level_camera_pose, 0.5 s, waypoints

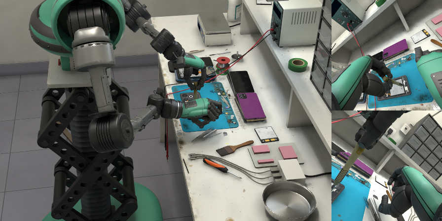R 150 1071 1443, 61 79 8, 78 -62 11, 16, tips 17 25 106, 17 68 107, 6 44 74, -10 41 66, -21 39 60. L 89 994 1539, 3 100 3, -92 4 -38, 4, tips 15 -38 124, 24 -57 125, 6 -58 124, -10 -43 56, -22 -42 51. Base. Camera 1888, -1 58 81, 100 1 0
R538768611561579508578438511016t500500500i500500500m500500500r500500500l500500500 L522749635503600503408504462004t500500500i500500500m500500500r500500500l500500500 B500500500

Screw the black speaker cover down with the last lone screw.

Rt500499501 L522749635505600502401505511000t501490496i498506498m500504498r500501501l501501500
